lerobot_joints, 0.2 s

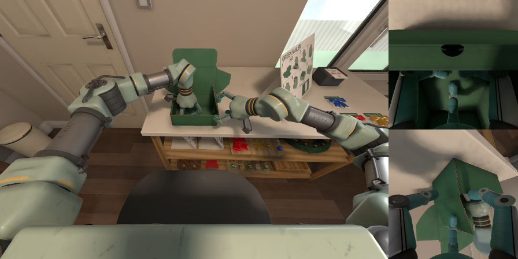R joints 65 52 -67 128 -146 67 148, 523 -119 94, 58 52 -63, -20 84 51, 62, tips 0 -39 141, 34 20 141, -34 19 140. L joints 84 12 -89 70 -128 104 56, 577 29 0, 1 -3 -100, 87 50 -1, 22, tips 0 20 130, 16 -9 129, -17 -9 131. Torso joints 282. Base. Head 0 52. Camera 100 -2 490, 62 0 -79, 0 -100 0
{"right_j1.pos": 65.2, "right_j2.pos": 52.4, "right_j3.pos": -66.9, "right_j4.pos": 128.1, "right_j5.pos": -146.4, "right_j6.pos": 67.4, "right_j7.pos": 147.9, "right_grip.pos": 44, "right_thumb_x.pos": 0.0, "right_thumb_y.pos": -39.3, "right_thumb_z.pos": 141.1, "right_index_x.pos": 34.2, "right_index_y.pos": 20.0, "right_index_z.pos": 141.1, "right_middle_x.pos": -33.8, "right_middle_y.pos": 18.8, "right_middle_z.pos": 140.1, "left_j1.pos": 84.1, "left_j2.pos": 11.6, "left_j3.pos": -88.7, "left_j4.pos": 70.3, "left_j5.pos": -127.7, "left_j6.pos": 103.9, "left_j7.pos": 55.9, "left_grip.pos": 15, "left_thumb_x.pos": 0.0, "left_thumb_y.pos": 19.6, "left_thumb_z.pos": 129.9, "left_index_x.pos": 15.6, "left_index_y.pos": -8.7, "left_index_z.pos": 129.5, "left_middle_x.pos": -16.8, "left_middle_y.pos": -9.5, "left_middle_z.pos": 130.5, "t1.pos": 281.8, "forward.pos": 0.0, "left.pos": 0.0, "turn_left.pos": 0.0, "pan.pos": -0.1, "tilt.pos": 51.6}

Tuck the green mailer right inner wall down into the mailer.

{"right_j1.pos": 71.2, "right_j2.pos": 46.6, "right_j3.pos": -72.9, "right_j4.pos": 125.5, "right_j5.pos": -147.6, "right_j6.pos": 75.3, "right_j7.pos": 141.1, "right_grip.pos": 44, "right_thumb_x.pos": 0.0, "right_thumb_y.pos": -40.0, "right_thumb_z.pos": 141.1, "right_index_x.pos": 34.5, "right_index_y.pos": 19.9, "right_index_z.pos": 141.0, "right_middle_x.pos": -33.7, "right_middle_y.pos": 20.1, "right_middle_z.pos": 140.3, "left_j1.pos": 83.5, "left_j2.pos": 11.5, "left_j3.pos": -88.8, "left_j4.pos": 69.9, "left_j5.pos": -127.6, "left_j6.pos": 103.6, "left_j7.pos": 55.7, "left_grip.pos": 19, "left_thumb_x.pos": 0.0, "left_thumb_y.pos": 22.1, "left_thumb_z.pos": 132.3, "left_index_x.pos": 18.7, "left_index_y.pos": -11.1, "left_index_z.pos": 132.2, "left_middle_x.pos": -19.3, "left_middle_y.pos": -10.5, "left_middle_z.pos": 132.4, "t1.pos": 281.9, "forward.pos": 0.1, "left.pos": 0.0, "turn_left.pos": 0.0, "pan.pos": 0.0, "tilt.pos": 51.6}
